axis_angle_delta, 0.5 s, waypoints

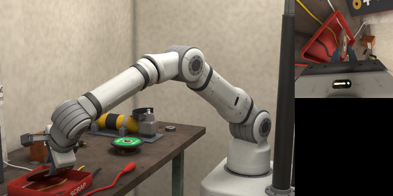R 443 561 917, 60 -36 -72, 61 -37 70, 26. Camera -270 1374 1313, 46 -87 -20, -89 -47 0

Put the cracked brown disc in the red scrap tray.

position: -2.5 1.5 -3.7; rotation: -0.26 -0.96 0.09 0.1; gripper: 2.6
